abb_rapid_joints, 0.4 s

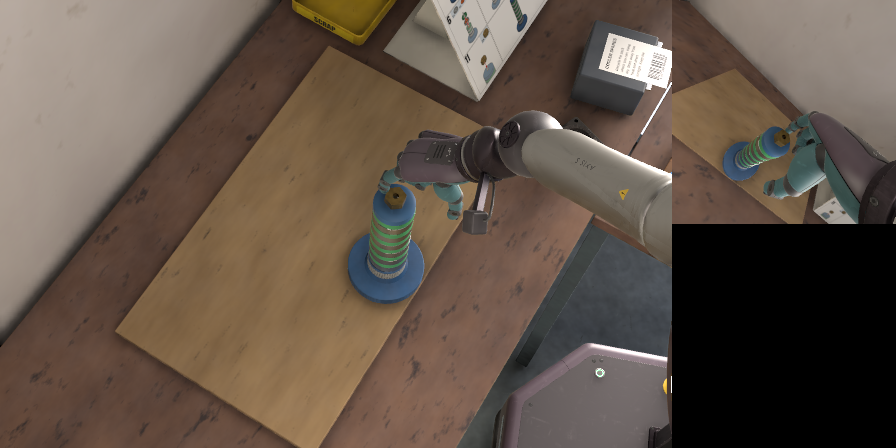R joints -37 32 -64 119 -96 -29 107, 511 -98 274, 0 0 -100, 98 -20 0, 56, tips 15 -1 124, 15 97 125, 6 43 74, -10 40 66, -21 39 59. Torso joints 785. Camera 515 514 1500, 7 -41 -91, -98 -20 1
MoveAbsJ [-37.1,32.4,-63.6,118.6,-95.7,-29.2,106.9], vmax, fine, tool0;
g_MoveTo 56.2;
Set_thumb [15.2,-1.0,124.2];
Set_index [15.4,97.3,124.9];
Set_middle [6.4,43.2,74.2];
Set_ring [-9.7,40.4,65.9];
Set_little [-21.2,38.7,59.2];
Set_torso [785.3];

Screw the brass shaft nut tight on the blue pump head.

MoveAbsJ [-39.1,28.2,-65.5,123.5,-95.0,-27.3,102.8], vmax, fine, tool0;
g_MoveTo 54.3;
Set_thumb [15.3,-0.9,124.2];
Set_index [15.0,92.2,125.4];
Set_middle [6.5,43.1,74.1];
Set_ring [-9.8,40.3,65.9];
Set_little [-21.0,38.6,59.0];
